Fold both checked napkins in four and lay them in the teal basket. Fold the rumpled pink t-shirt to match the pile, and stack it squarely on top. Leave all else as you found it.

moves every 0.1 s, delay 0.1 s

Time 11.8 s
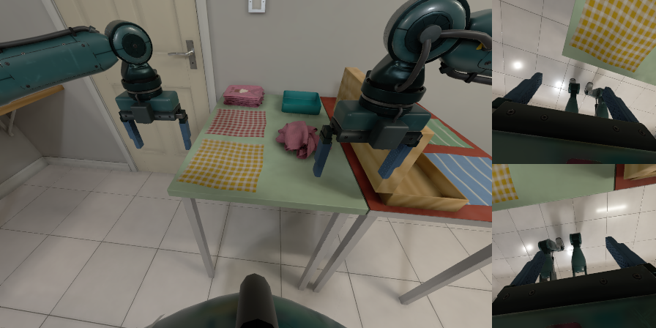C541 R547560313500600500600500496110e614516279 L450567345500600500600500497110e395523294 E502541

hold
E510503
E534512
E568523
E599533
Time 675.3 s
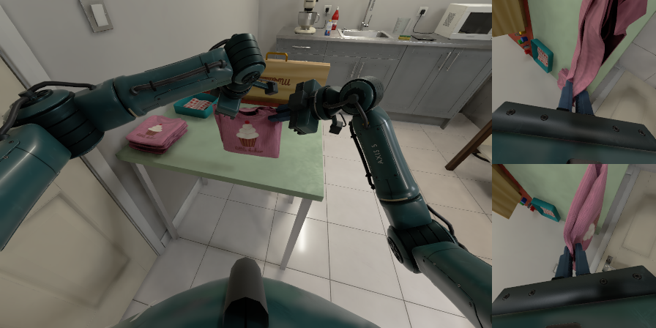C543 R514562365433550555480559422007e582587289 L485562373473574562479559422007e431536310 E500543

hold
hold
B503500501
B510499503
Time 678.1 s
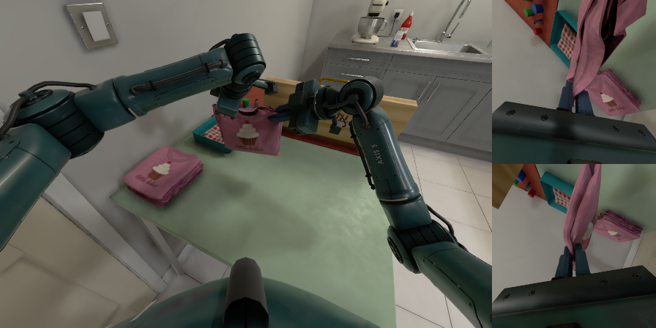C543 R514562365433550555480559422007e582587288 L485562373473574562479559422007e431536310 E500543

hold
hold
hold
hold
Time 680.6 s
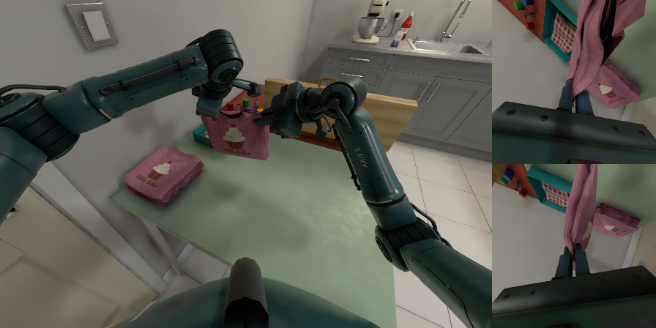C543 R502562359433552554476553419007e577588290 L473562368473577558475553419007e422536308 E500543

R466500484494503503500 L468500488494502502500
R467500484494503502500 L468500488493502503500
R468500485494503502500 L469500488493503503500
R469500486494503503500 L471499489494503502500e475495487
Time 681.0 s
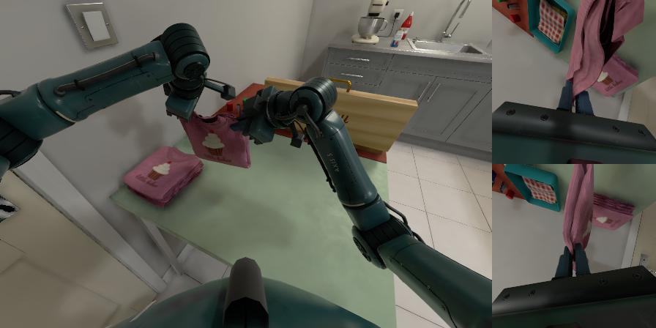C543 R488562352434554552470545416007e566589292 L460562363473581552470545416007e410537303 E500543

R470500487493503503500e474500501 L471500490494503502500e476487486
R472500488493503503500 L472500490494503503500e480488487
R472501489494503502500 L473500490493502503500e481495487
R473500490494503502500 L474499491493502502500e483499488
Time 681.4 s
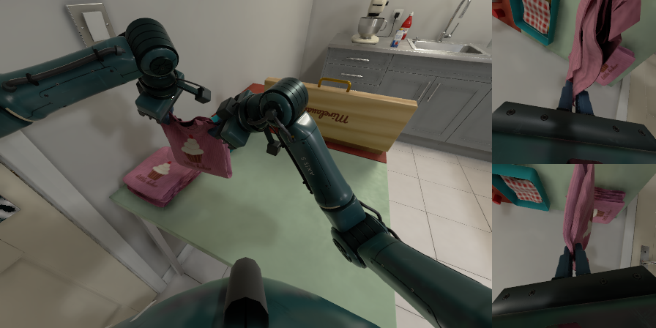C543 R475562346434556550465536413007e556588292 L448562358472584547465536414007e400533297 E500543

R474500490494503503500 L475500492494503502500e483498487
R475500491494503503500e485494504 L476501493494503503500
R476500492494503502500e492490507 L477500494494503503500
R478499494494503503500e495487509 L479499494493503502500
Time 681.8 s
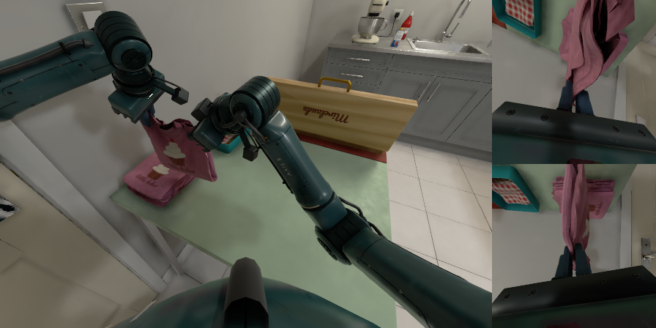C543 R464562342435559548460528412007e547587293 L437562355471587540460528412007e393532292 E500543

R479499494494502503500e496488508 L480500495494502502500
R480499495495501502500e497487509 L480500495495501502500
R481499496496501502500e498487508 L480500496496501502500
R481501496497500502500e499487508 L482501496496500502500
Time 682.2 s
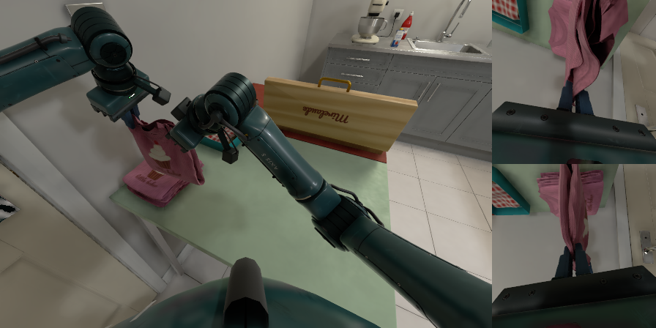C543 R456562340435561545457519412007e545581297 L429562353470589534457520412007e389532288 E500543

R482501496497500502500e498488507 L483501496497500502500
R483501496497500502500e495492504 L483501496497500502500
R483501496497500502500e494492504 L483502496496500502500
R484501497496500502500e496490505 L484503497496500502500
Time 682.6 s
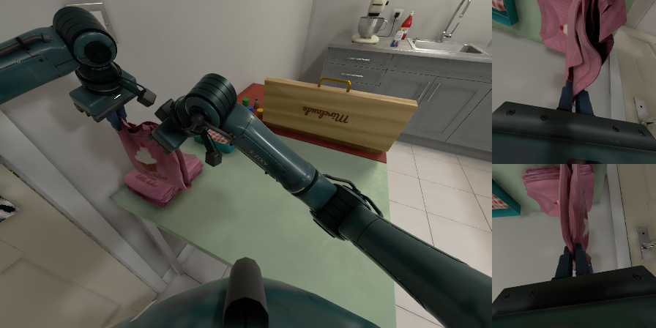C543 R448563338433561543456515411007e544576300 L421562351468590530457514411007e386532285 E500543

R485502498496500502500e495492503 L485503498497500502500
R486502498497500502500e494494501 L486502498497500502500
R487503498497500502500e495495501 L487503498496500502500
R488503500497500502500e496494502 L488503499496500502500
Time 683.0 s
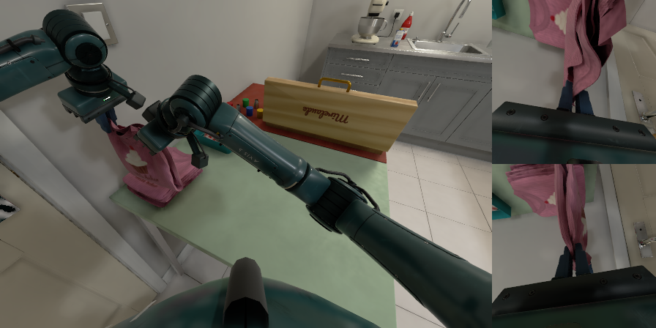C543 R442564337432561540456509411007e541573301 L415564350466590526456509411007e384532283 E500543

R489502501497500502500e497494503 L489503500497500501500
L493501500498500501500
R498500500
hold
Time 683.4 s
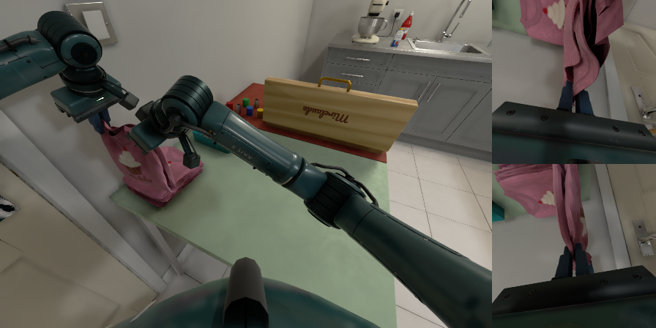C543 R438564337431561538456506410007e540570302 L411564350464591523456505410007e383532282 E500543

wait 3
L500500499
hold
R500500499
hold
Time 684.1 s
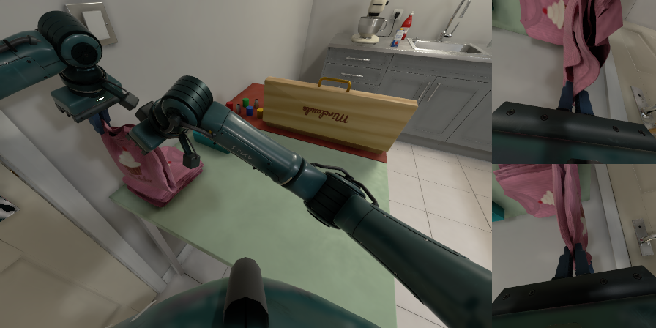C543 R438564337431561538456506410007e540570302 L411564350464590523456505410007e383532282 E500543

hold
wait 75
R495500500499500500500 L495500500
R490500500e496492502 L490501500
R488500500499500501500e496490503 L488502500
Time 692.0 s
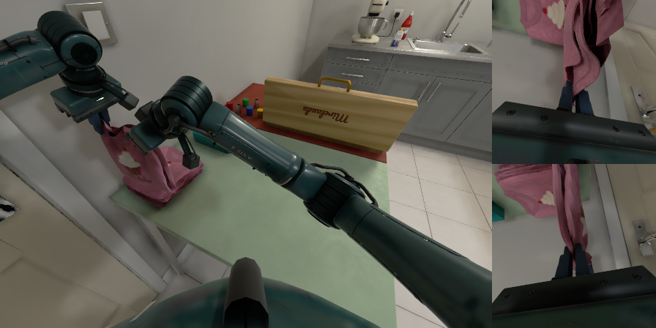C543 R437564337431562538456505410007e539570302 L410564350464590523456505410007e383532282 E500543

R489501500e497491503 L489502500499500500500
R491502500e498492503 L491502500
R492503500e499492503 L492503500499500501500
R494503500499499501500e500495502 L495503500
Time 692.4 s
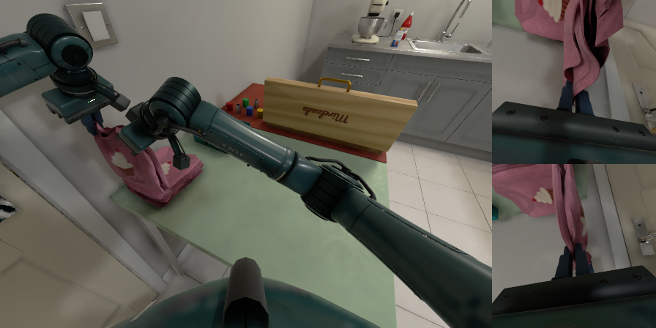C543 R433565337431561537456504410007e538566303 L406565350464591522456505410007e381533279 E500543

R497503500e501496502 L497503500
R499505500e502499501 L498505500
R500506500 L499506499
R500507500 L500508500
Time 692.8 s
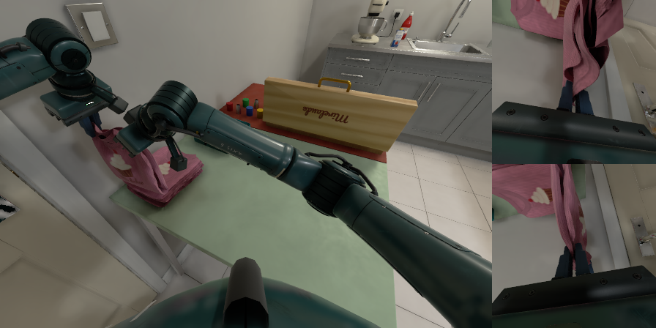C543 R431567337430561536456504410007e538565304 L404567350463590522456504410007e381534279 E500543

R500508500 L500508500
R500509500 L500509500499500500500
R501509501 L500508501
R502507503 L502507503
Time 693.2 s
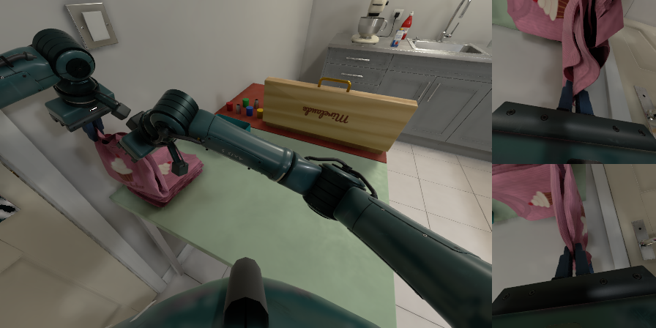C543 R431570337430561536456503410007e539566303 L404570350463591522456504410007e380535278 E500543

R503506506499500500500 L504506506
R505505509 L505505510499500501500
R507505512 L506505512
R507506514499501501500 L507505513
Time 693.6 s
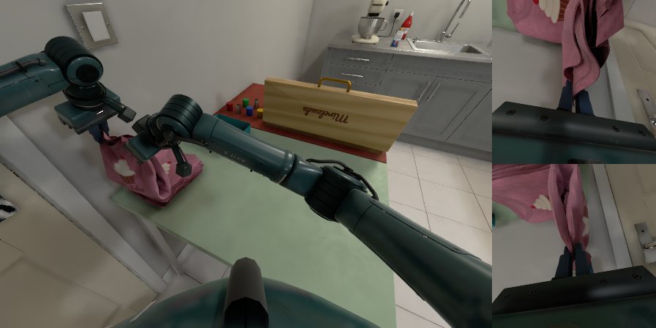C543 R432573339430562536456503410007e540567303 L406573353463591521456503410007e382536281 E500543

R506506513 L507506513499500500500
R506507512499500500500 L506507513
R506507512 L505507512499500501500
R506508511499500501500 L505508511
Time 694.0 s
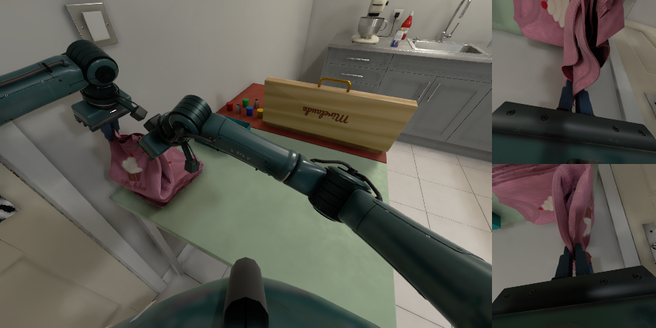C543 R435576345430562536456502410007e542568303 L408575358463591520456502410007e386536286 E500543

R506508510 L505508510
R505509510 L506509510
R505509510499500500500 L505509510499500500500
R506510510 L505510510
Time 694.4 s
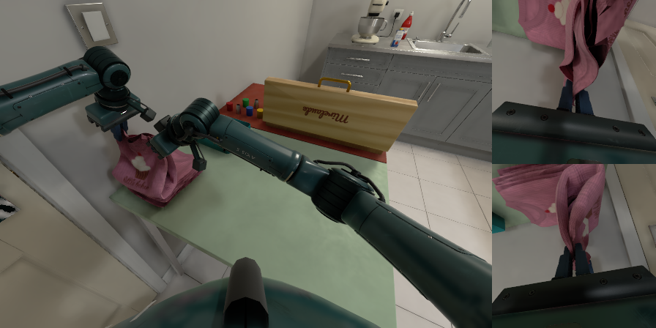C543 R437579350429561535456501410007e544569303 L410579363462591520456501410007e390538289 E500543

R505509510 L505510510
R503507506
L501502502
hold
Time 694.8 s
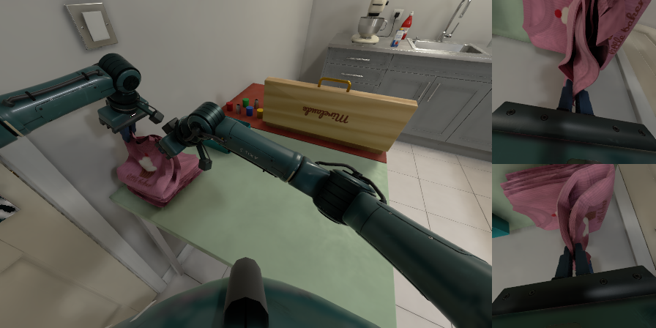C543 R439583353429562535456500410007e544570303 L412583366462591519456500410007e393539292 E500543

hold
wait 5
L500500500499500501500
hold
L500500500
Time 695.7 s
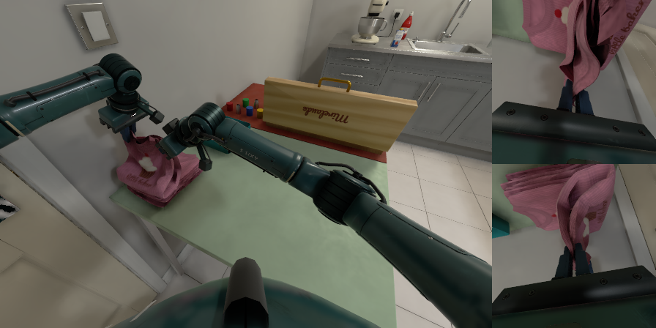C543 R439583353429562535456500410007e545570303 L412583367462591518456500410007e393539292 E500543

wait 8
R501501501 L500501500
R503504505 L502505504
R505509509499500501500 L505509509
R506512512 L506511512
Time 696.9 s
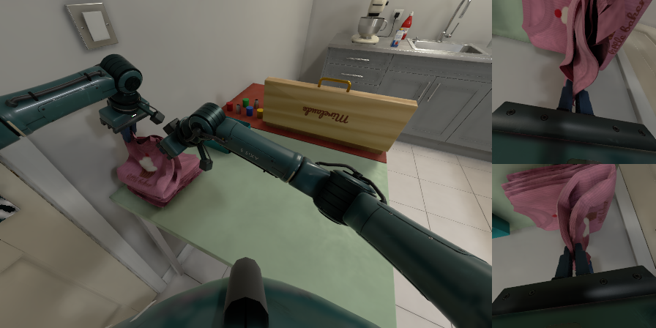C543 R440583354429562535456500410007e545570303 L413583367462591518456500410007e394539293 E500543

R506512511 L506511512
R505511510499500500500 L505511511499500500500
R505511510 L505512510
R504511510 L505512509499501501500
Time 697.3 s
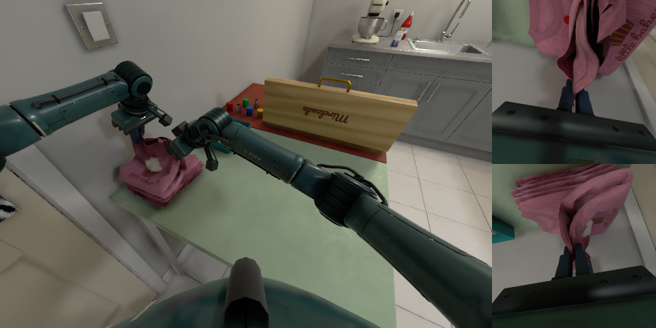C543 R442588359429562534456499410007e546571303 L415588372462591518456499410007e399541297 E500543

R505511509 L505511509
R505511508499500501500 L505510509499500501500
R505511508 L504511509
R504511508498500501500 L504511508499500501500
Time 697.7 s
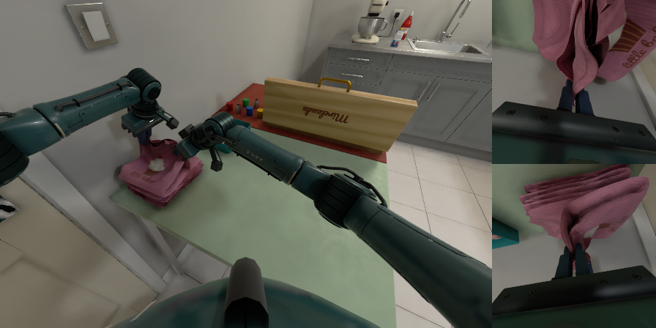C543 R444593363429561534456498410007e545572302 L417593376461590517456498410007e404543300 E500543

R503511508 L503511507498500501500
R503511508 L504511507
R504511508499500501500 L504511508
R504511507498500501500 L503510507499500501500
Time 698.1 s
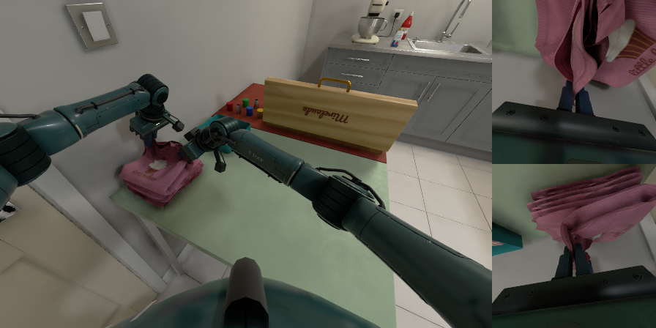C543 R445598366428561533456496410007e545572302 L419598379460590515456496410007e409545302 E500543

R504511507 L503511507498500501500
R503511506498500501500 L503511507
R503510506 L503510506498500501500
R501506503 L501506503
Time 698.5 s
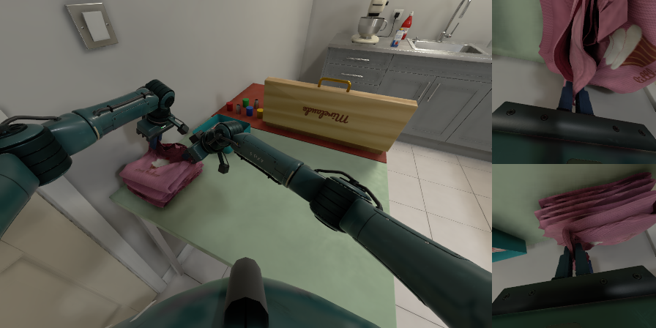C543 R447602369427561531456494410007e543573301 L420602383460590514456494410007e415547305 E500543

hold
hold
hold
hold
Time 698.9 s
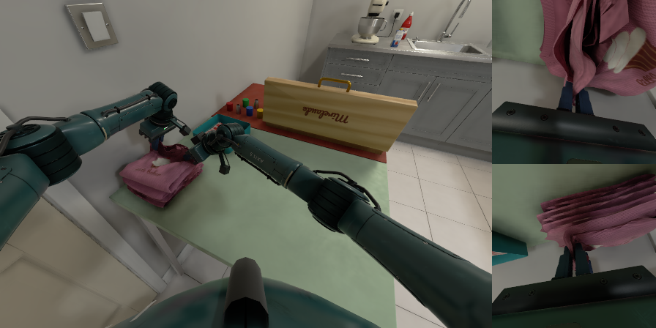C543 R447604370427561531456493410007e542573301 L420604383459590513456493410007e418548306 E500543

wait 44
R499498497 L500498499
R498496494 L499496497
R497495493 L498495496
R496495493 L498496496
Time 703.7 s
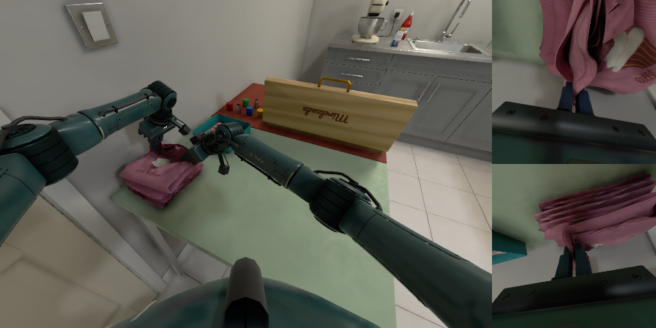C543 R447603369427561531456493410007e543573301 L420602383459590513456493410007e417547305 E500543

R497497493 L499496496
R497498494 L499497497
R497499495 L499499497
R497499495 L499500497
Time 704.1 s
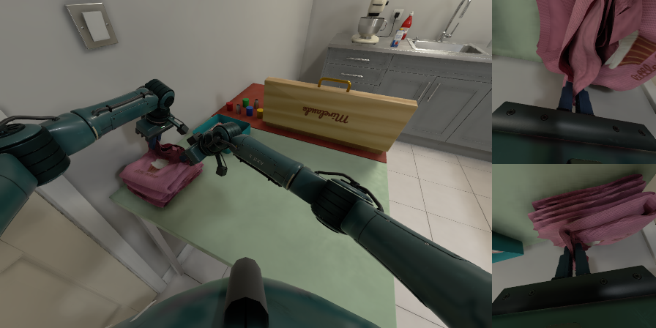C543 R445601366427561531456493410007e544574301 L419601381459590513456493410007e414547304 E500543

R498500495 L499500497
R498501495 L499500498
R498500495 L499501498
R498500496 L499501498
